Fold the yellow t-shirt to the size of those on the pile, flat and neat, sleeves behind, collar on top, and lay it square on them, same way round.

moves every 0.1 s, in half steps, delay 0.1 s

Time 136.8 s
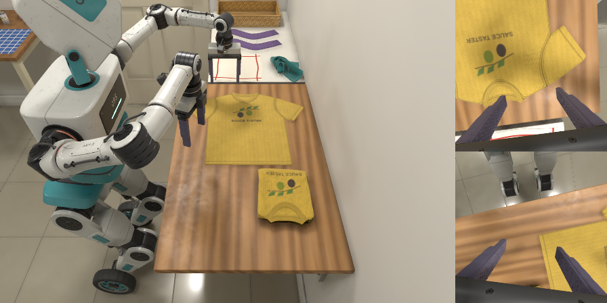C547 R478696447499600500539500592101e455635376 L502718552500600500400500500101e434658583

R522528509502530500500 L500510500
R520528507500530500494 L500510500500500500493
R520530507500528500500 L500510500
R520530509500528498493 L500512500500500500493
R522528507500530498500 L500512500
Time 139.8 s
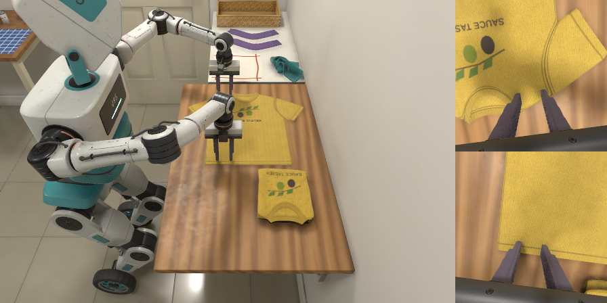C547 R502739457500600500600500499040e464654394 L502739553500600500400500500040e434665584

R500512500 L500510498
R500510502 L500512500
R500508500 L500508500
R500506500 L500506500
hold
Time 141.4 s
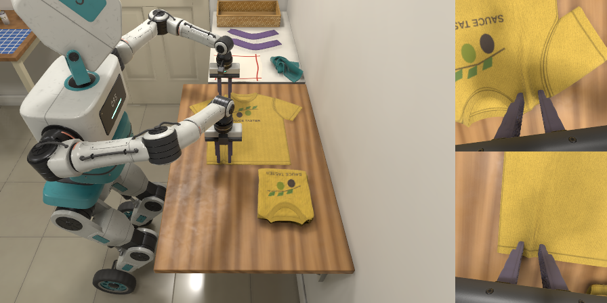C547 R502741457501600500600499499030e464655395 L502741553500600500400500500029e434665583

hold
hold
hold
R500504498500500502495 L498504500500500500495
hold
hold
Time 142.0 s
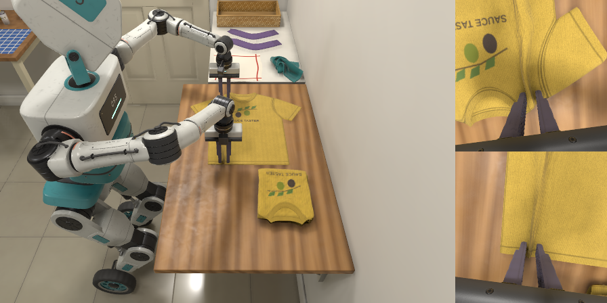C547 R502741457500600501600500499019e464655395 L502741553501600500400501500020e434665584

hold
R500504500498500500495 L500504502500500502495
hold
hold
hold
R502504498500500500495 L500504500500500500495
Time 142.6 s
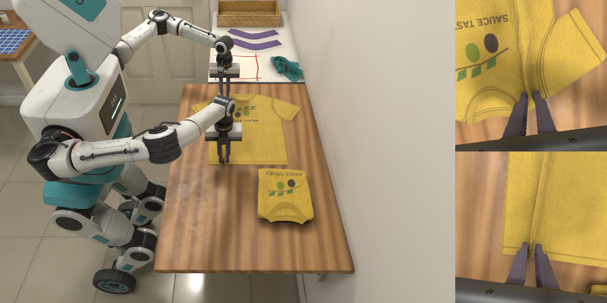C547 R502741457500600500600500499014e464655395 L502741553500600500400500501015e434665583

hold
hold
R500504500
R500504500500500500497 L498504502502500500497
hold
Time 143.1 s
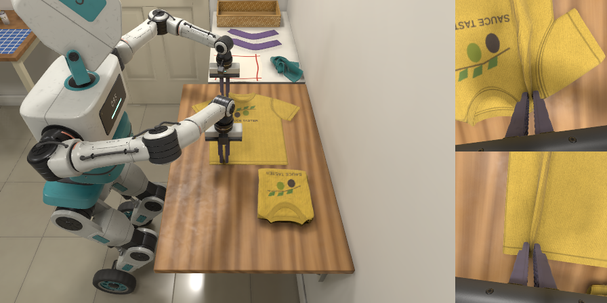C547 R502741457500600500600500499005e464655395 L502741553500600500400500500005e434665584

R500504498500500500503 L498504502500500502503
hold
R502504498500500500495 L500504500500500500495
hold
hold
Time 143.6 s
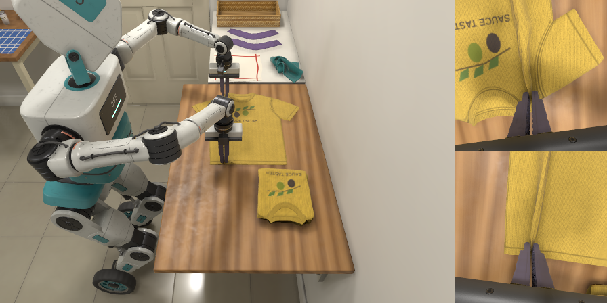C547 R502741457500600500600500499006e464655395 L502741553501600500400501500006e434665584

R500504500
hold
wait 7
R500500498 L498500502
R500488498e500484500 L498488502e502484500
R500470500e500468500 L500472500e502466498
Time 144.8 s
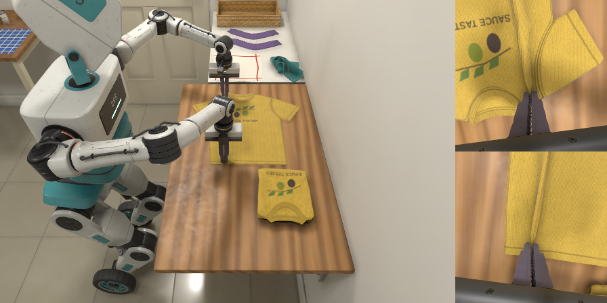C547 R502741457500600500600500499003e464655395 L502741553500600500400500500003e434665584

R500456500e500458500 L500456500e502458498
R500450500e500456500 L500450500e500458500
R500450500e500454500 L500450500e500456500
R500456500e500456500 L500456500e502456500
R500460500e500458500 L500458500e502456500
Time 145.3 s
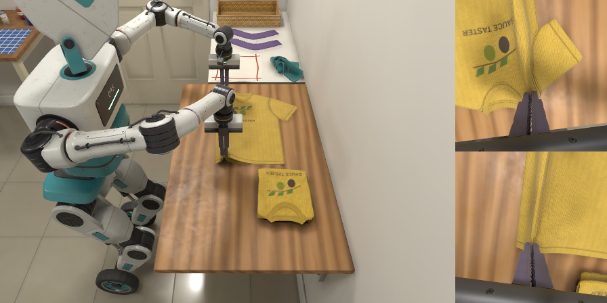C547 R502730457500600500600500499003e464643395 L502730553500600500400500500003e434654584

R500458500e500458500 L500458500e502456500
R500462500e500460502 L500462500e502458500
R500476500e500468502 L500476500e502466498
R500492500
hold
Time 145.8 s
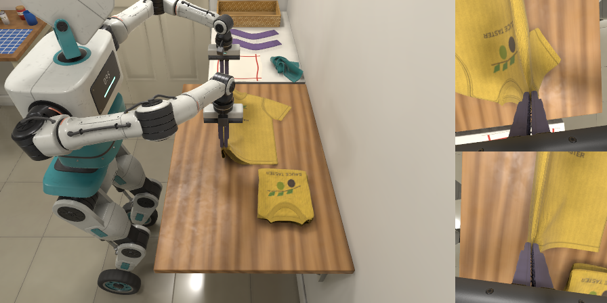C547 R502719457500600500600500499003e464632395 L502719553500600500400500500003e434642584

hold
hold
hold
hold
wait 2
R490476498 L490476500
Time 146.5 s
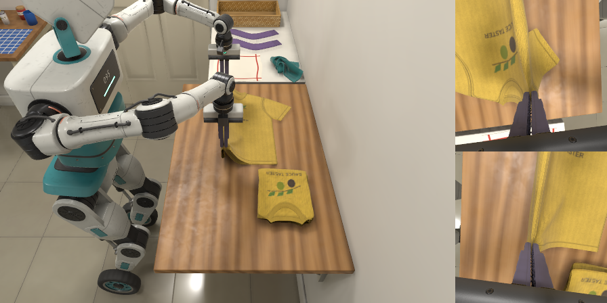C547 R502719457500600500600500499003e464632395 L502719553500600500400500500003e434642584

R480454499 L480454499
R474444497 L476444497
R474446495 L478446497500502502500
R476450493 L478450495
R474450491 L478450491
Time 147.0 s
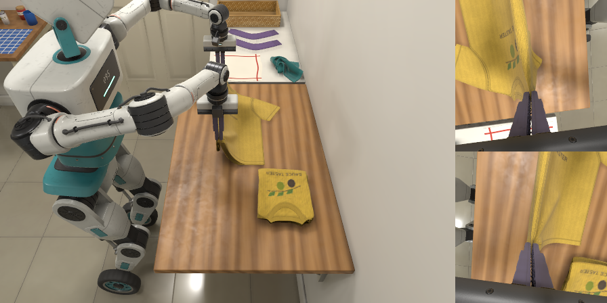C547 R497708456501600500600499499003e462625391 L497708552500600500400500501003e430640586

R472450489 L476450491
R474452489500502502500 L476452489
R474454489 L476454489
R474456487 L478454489
R472456485 L476456487500502500500
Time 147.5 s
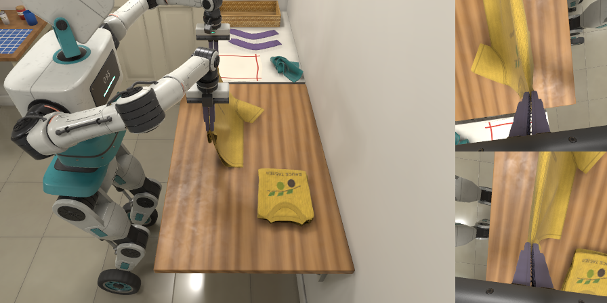C547 R490695453500600500600500498003e458617385 L491695550500600500400500501003e426639587

R472456483498500500500 L476458485e492486502
R472458483 L474458483
R469458481 L471458481
R467458475500502502500 L471458477500502502500
R467456471 L471456471
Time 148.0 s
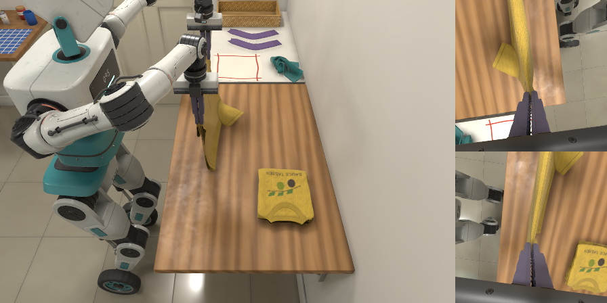C547 R481683449500600500600500498003e454610379 L484683545501600500400501502003e424636587

R465456467 L471456467
R463458465 L469458465
R463458461500502500500e467476461 L467458463
R465458459 L467458459500502500500
R463460459 L469460457
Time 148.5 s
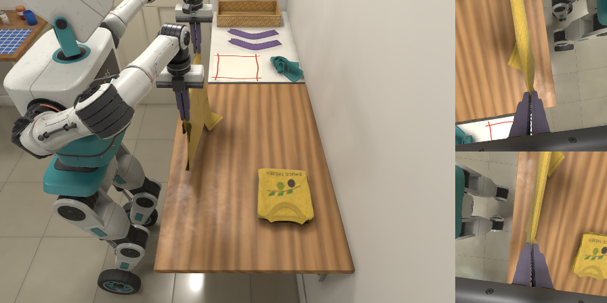C547 R472671440501600501600499496003e446604368 L475671536500600500400500503003e426631586

R463464459498500502500 L469464459
R465466459 L469466459498502502500e510472488
R467468461 L471468461e510470486
R469472461500502500500 L471470463e512472484
R469474463 L473474463500502500500
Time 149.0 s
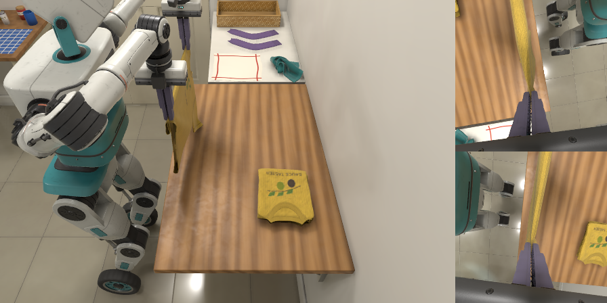C547 R462661428500600500600500496003e438601357 L467661524500600500400500504003e430624582

R471478467 L475480467
R473484471498502502500 L477484471
R475488475 L479486475
R477488477 L481488477
R479490477 L481490477500502500500
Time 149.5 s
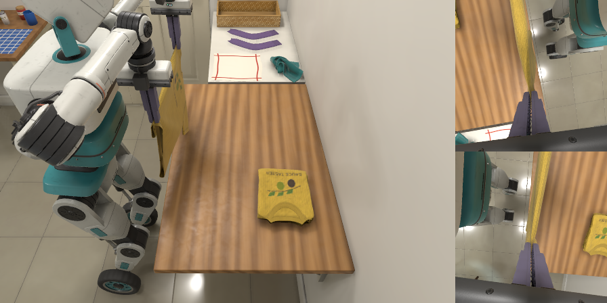C547 R454655419500600500600500494003e430601349 L460655515500600500400500505003e433619578

R477490479 L481492477
R479490479e475500481 L481492479
R479492479 L481492481
R479494481 L481492481
R481494481500502500500 L483492480
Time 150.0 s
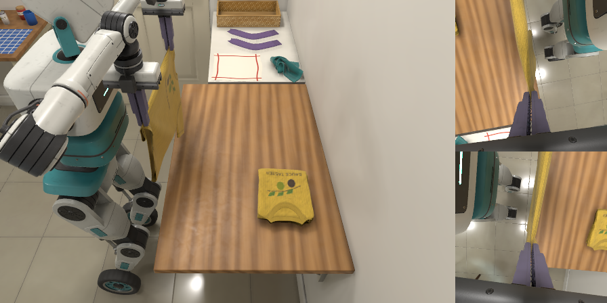C547 R448653413500600500600500494003e424602344 L455653509500600500400500506003e435615575

R483494480 L485494482500502502500
R483494482 L485494482
R484494484 L488494484e498484492
R486496484 L488496486
R488498486 L488498486
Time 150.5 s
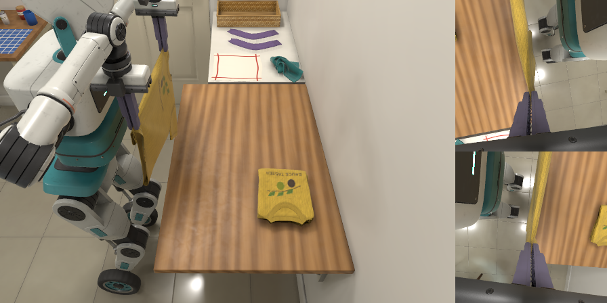C547 R444651408500600500600500493003e420604340 L451651504500600500400500507003e436611572

R490498488 L490500486
R492498492 L494500492
R496500498
hold
hold
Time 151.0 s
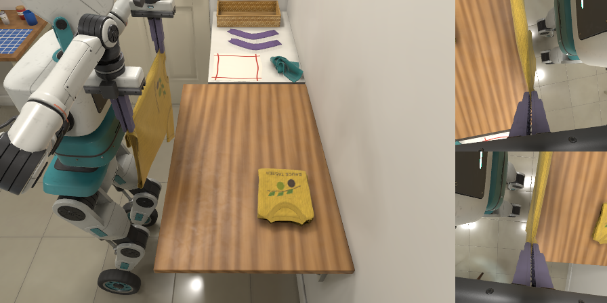C547 R441651406500600500600500493003e418605337 L448651502500600500400500507003e436609571

R500500500500502500500 L500500500500502500500
hold
hold
hold
hold
R502510498 L502510500
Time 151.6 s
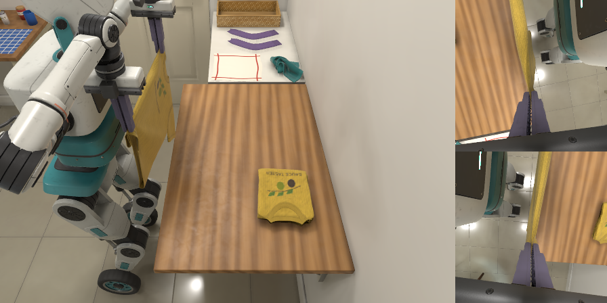C547 R441651406500600500600500492003e418605338 L448651502500600500400500507003e436609571

R502522498 L504520500
R502526500 L506526500500502500500
R502526500500502500500 L506526500
R502526498 L508526500
R502526498500502500500e498506494 L510526498500502500500
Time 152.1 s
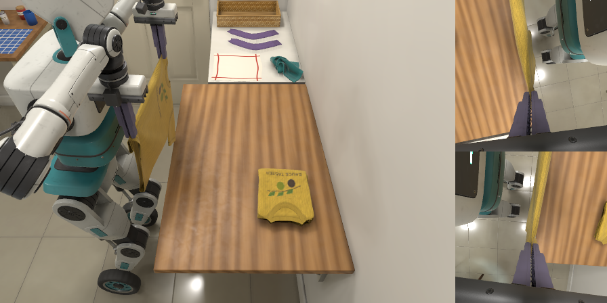C547 R442657406500600500600500492003e419607336 L450657502500600500400500508003e437611572

R506528498e498504496 L514528498
R508528498500502500500 L516528498500502498500
R512528498500502500500 L518530497500504498500
R516530498500502500500 L522530495
R518532497500502500500 L526530497500502500500
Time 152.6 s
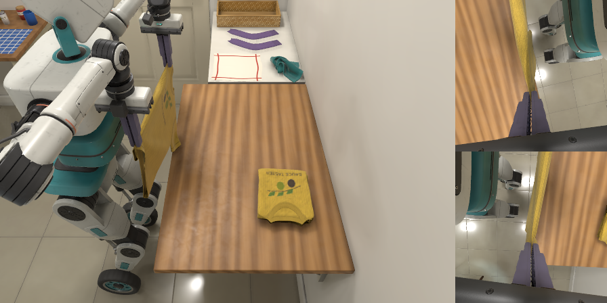C547 R444665405500600500599500490003e419609335 L454665501500600500401500511003e439615572

R520530495500502500500 L530530497500502500500
R524530495500502500500 L532532495e510510498
R526532495500504498500 L532532495500502500500e510508496
R528532495 L534532495500504498500
R528532497500502500500 L536532495
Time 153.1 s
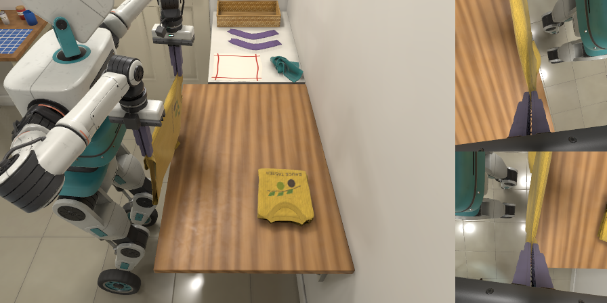C547 R450674404500600500599500487003e422613335 L462674500499600500401499512003e443618571

R528534497500502500500 L536532495500502500500
R528534495500502500500 L536534495500502500500
R528534495 L534536495
R528536495500502500500e510508502 L536536495498502498500
R530538497 L538536495
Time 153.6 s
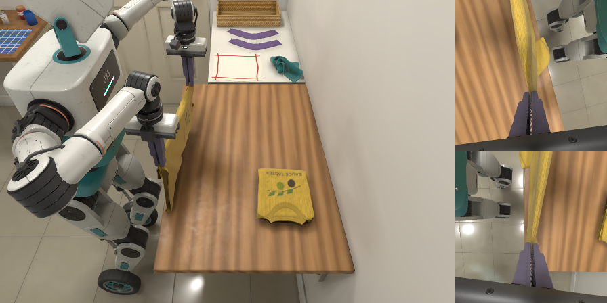C547 R458683403499600500599501486003e426617335 L472683498500600500401500514003e447622569

R534538495500502498500 L540538495500502500500
R536542495 L542542495
R536542495 L544542493500504498500e518512485
R538542495500502500500 L546542495e516510488
R540544495 L546544495
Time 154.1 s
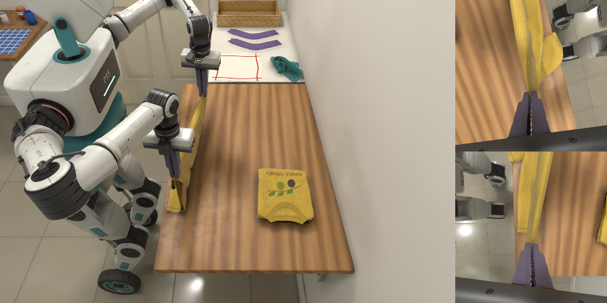C547 R468695402500600500599500484003e431621336 L484695497500600500401500516003e452627566

R540544495500502498500 L548544495
R542544495500502498500 L548544495500502500500
R542544495 L548544493
R542544495500502500500 L548544495500502498500
R542542495 L548542495
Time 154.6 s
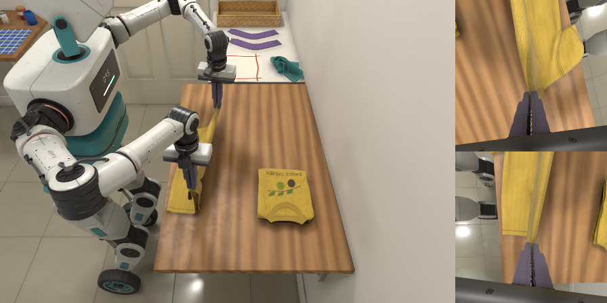C547 R479707401500600500599500483003e437627339 L497707495499600500401499517003e459632560

R542540495500502498500 L546542495500502498500
R540540495e521510517 L546540495500504498500
R540540495500502498500e521512517 L546538493e517514474
R540536497 L544538495e517514472
R536536495500502500500 L542536495
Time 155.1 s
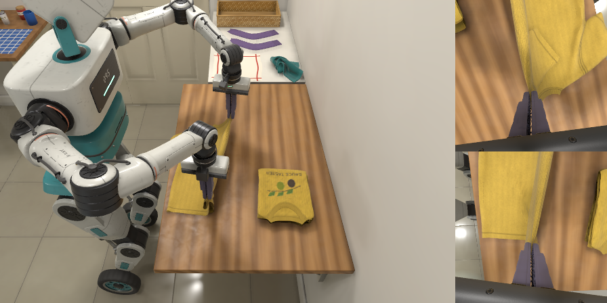C547 R490719399500600500598500481003e443631343 L510718494500600500402500519003e464638553

R536532495 L540532495500502498500
R534530495500502500500 L538530495
R532528495 L534528497500502500500
R532524497500502498500 L532524497
R530522497 L530522495500502498500
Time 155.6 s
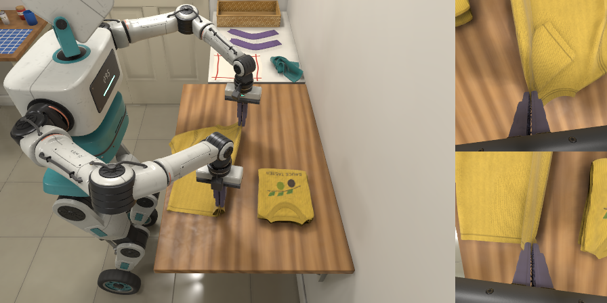C547 R500727398499600500598501480003e448637348 L520727493499600500402499520003e468643545

R526520497 L530520495
R524520497 L528520497
R526518495 L526518497
R526518497 L526518497
R524518497 L526518497
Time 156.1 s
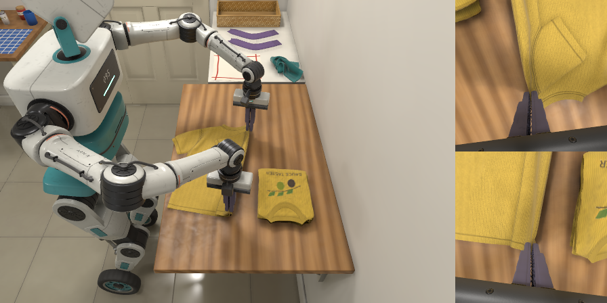C547 R507733397500600500598500479003e452641352 L528733491500600500402500521003e471648538

R524516497 L524516497
R522516497 L522516497
R522514497 L522514497
R520514497 L522514497
R520512497 L520512497
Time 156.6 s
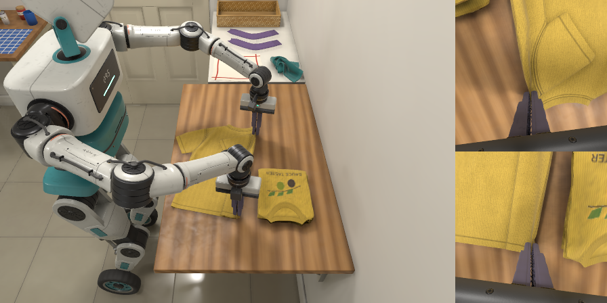C547 R514737397500600500598500479003e455645356 L534737491500600500402500521003e472652531

R520510497 L518510497
R518508497 L518510499
R516508498 L516508500
R510504498 L510504500
R504502498
